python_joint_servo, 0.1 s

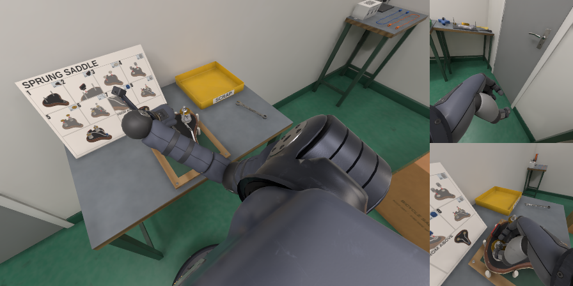R joints 21 11 -19 110 -32 -107 108, 559 -283 927, 57 -4 -82, -7 -100 0, 12, tips 15 28 124, 15 65 126, 6 44 73, -10 40 65, -21 40 59. L joints 8 50 -27 125 -3 -75 128, 535 303 931, 68 -31 -67, -41 -91 0, 19, tips 15 -23 125, 15 -70 125, 7 -44 74, -10 -41 66, -21 -39 60. Torso joints 715. Base. Head -50 53. Camera 97 -56 1417, 38 -46 -80, -77 -64 0
right.servo_j([0.359, 0.198, -0.337, 1.915, -0.552, -1.873, 1.892])
right.gripper.move(0.012)
right.move_thumb(0.015, 0.028, 0.124)
right.move_index(0.015, 0.065, 0.126)
right.move_middle(0.006, 0.044, 0.073)
right.move_ring(-0.010, 0.040, 0.065)
right.move_little(-0.021, 0.040, 0.059)
left.servo_j([0.147, 0.881, -0.466, 2.190, -0.046, -1.316, 2.238])
left.gripper.move(0.019)
left.move_thumb(0.015, -0.023, 0.125)
left.move_index(0.015, -0.070, 0.125)
left.move_middle(0.007, -0.044, 0.074)
left.move_ring(-0.010, -0.041, 0.066)
left.move_little(-0.021, -0.039, 0.060)
torso.move(0.715)
base.move(0.000, 0.000, 0.000)
head.move(-0.873, 0.934)

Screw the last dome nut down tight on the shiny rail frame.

right.servo_j([0.314, 0.257, -0.309, 1.987, -0.440, -1.782, 1.801])
right.move_thumb(0.014, 0.028, 0.124)
right.move_middle(0.006, 0.044, 0.074)
right.move_ring(-0.010, 0.040, 0.066)
right.move_little(-0.021, 0.039, 0.060)
left.move_thumb(0.015, -0.024, 0.125)
left.move_index(0.014, -0.070, 0.125)
head.move(-0.871, 0.934)
